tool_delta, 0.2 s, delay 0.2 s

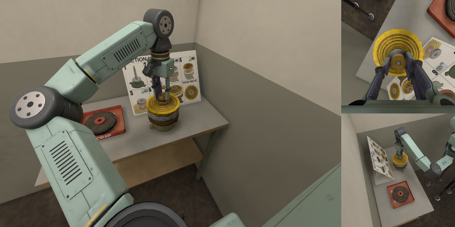R -35 306 451, 0 100 0, -83 0 56, 35. Camera 1314, 0 68 73, 100 0 0

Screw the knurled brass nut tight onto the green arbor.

R500500503500500492515
